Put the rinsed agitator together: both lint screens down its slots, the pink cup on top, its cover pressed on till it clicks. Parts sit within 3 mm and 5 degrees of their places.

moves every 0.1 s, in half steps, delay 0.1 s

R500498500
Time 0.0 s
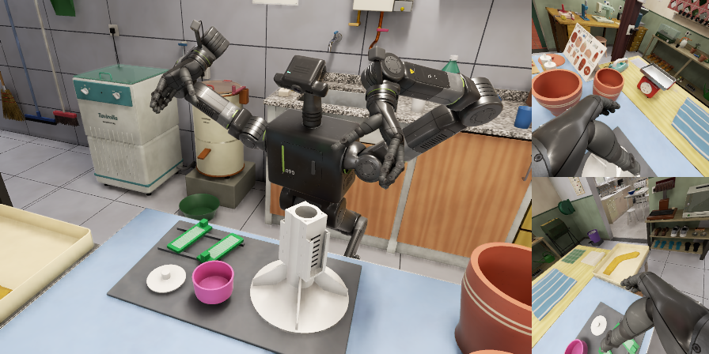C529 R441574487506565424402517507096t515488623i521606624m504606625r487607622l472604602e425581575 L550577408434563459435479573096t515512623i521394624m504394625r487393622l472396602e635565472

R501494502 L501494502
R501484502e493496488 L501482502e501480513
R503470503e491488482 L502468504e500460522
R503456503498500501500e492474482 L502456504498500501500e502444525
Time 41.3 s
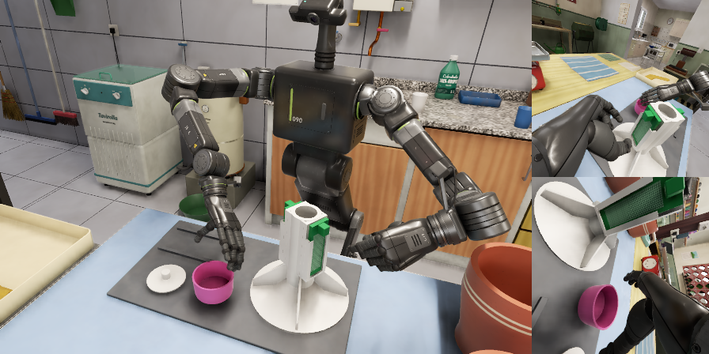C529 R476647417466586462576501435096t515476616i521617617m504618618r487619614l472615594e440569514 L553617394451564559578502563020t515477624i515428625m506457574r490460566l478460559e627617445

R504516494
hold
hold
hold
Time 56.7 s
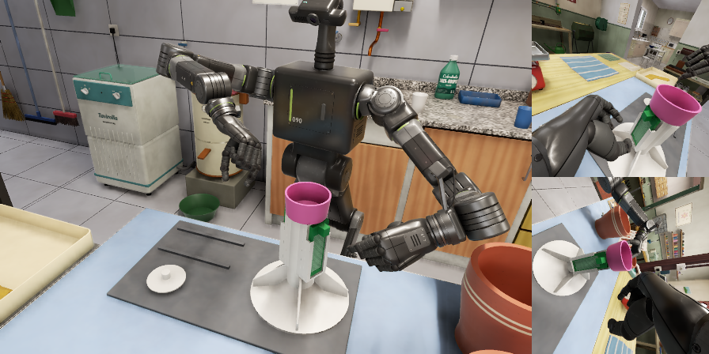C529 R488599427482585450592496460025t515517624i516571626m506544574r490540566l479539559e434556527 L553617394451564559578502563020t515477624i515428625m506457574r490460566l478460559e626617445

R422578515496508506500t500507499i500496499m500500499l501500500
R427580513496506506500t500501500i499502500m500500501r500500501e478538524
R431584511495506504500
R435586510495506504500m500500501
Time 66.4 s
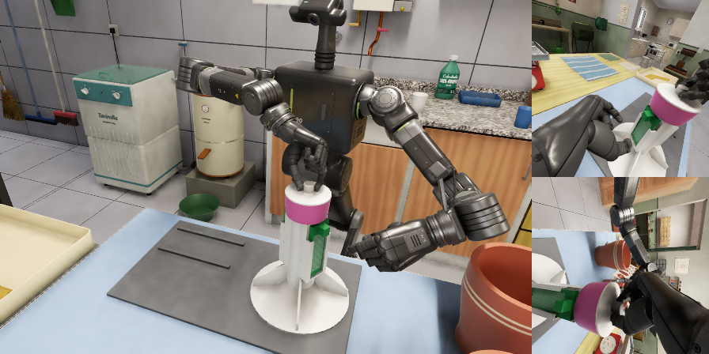C529 R528596417500576435600499499011t515528624i515563625m507545563r490543556l478542551e453560505 L553617394451564559578502563020t515477624i515428625m506457574r490460566l478460559e626617445

Rt500497500i500503500
Rt500492500i500511500m500499504r500498503l500498502
Rt500494500i500512500r500497504l501497503
Ri500510500m500500507r500498506l500498505
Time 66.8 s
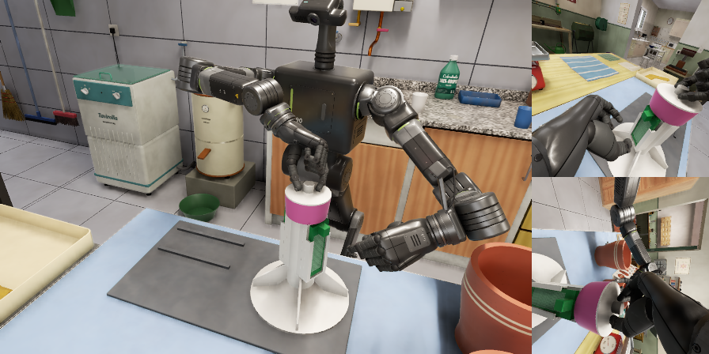C529 R527596417500576435600500499020t514522624i515571625m507544565r490541558l478540552e453560505 L553617394451564559578502563020t515477624i515428625m506457574r490460566l478460559e626617445

Ri500502500m500500506
R499492509t501499500i500498500m499500506l500500502
R498480516r500500502l501500502
R493464531m500500502r500500502
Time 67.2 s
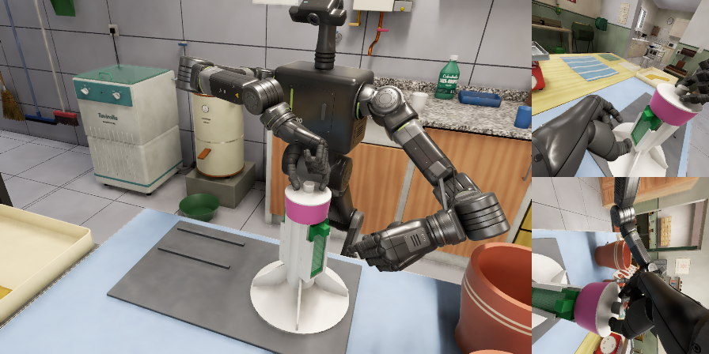C529 R527596418500576435600500500024t515520624i515575625m506544572r490540563l478539556e453559505 L553617394451564559578502563020t515477624i515428625m506457574r490460566l478460559e626617445

R488450548r500500502l501500502
R477448564m500500501r500500502l500500502e466464544
R467456572r500500502e459468552
R465472567e459478552
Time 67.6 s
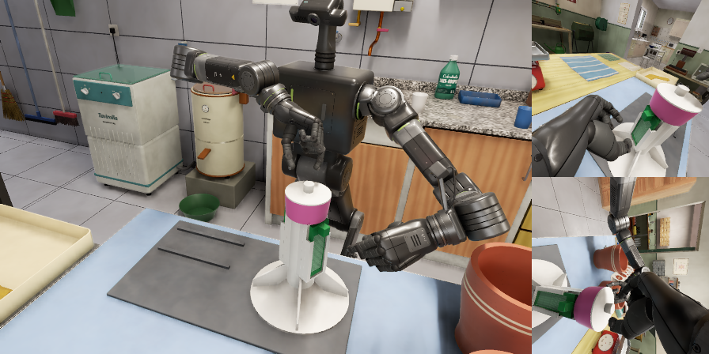C529 R524587427499576435600500499024t515520624i515574625m506544574r490540565l479539559e448554512 L553617394451564559578502563020t515477624i515428625m506457574r490460566l478460559e626617445

R468484554
R474494541
R483496527
R492496516
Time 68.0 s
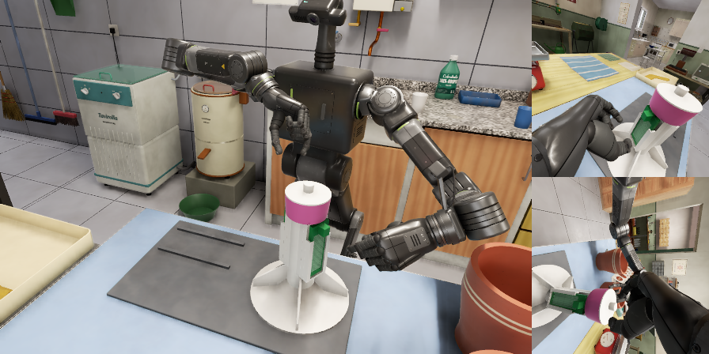C529 R518584437500576435600500499024t515520624i515574625m506544574r490540566l478539559e440551521 L553617394451564559578502563020t515477624i515428625m506457574r490460566l478460559e626617445

hold
R498498505
hold
hold
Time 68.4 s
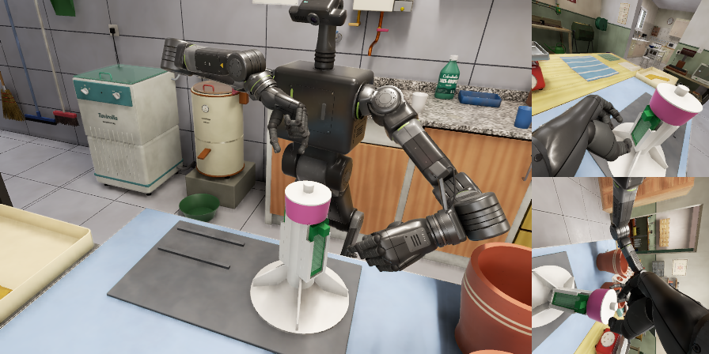C529 R517584438500576435600500499024t515520624i515574625m506544574r490540566l478539559e439551523 L553617394451564559578502563020t515477624i515428625m506457574r490460566l478460559e626617445

hold
hold
hold
hold
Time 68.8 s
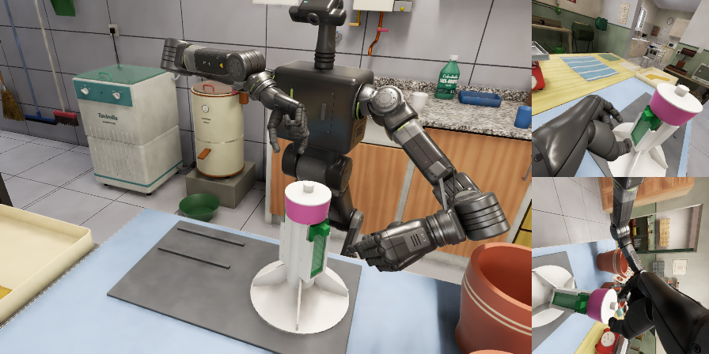C529 R517584438500576435600500499024t515520624i515574625m506544574r490540566l478539559e439551523 L553617394451564559578502563020t515477624i515428625m506457574r490460566l478460559e626617445

hold
hold
hold
hold
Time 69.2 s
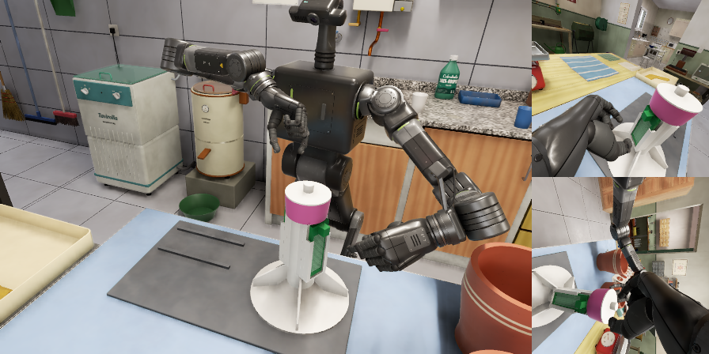C529 R517584438500576435600500499024t515520624i515574625m506544574r490540566l478539559e439551523 L553617394451564559578502563020t515477624i515428625m506457574r490460566l478460559e626617445

done
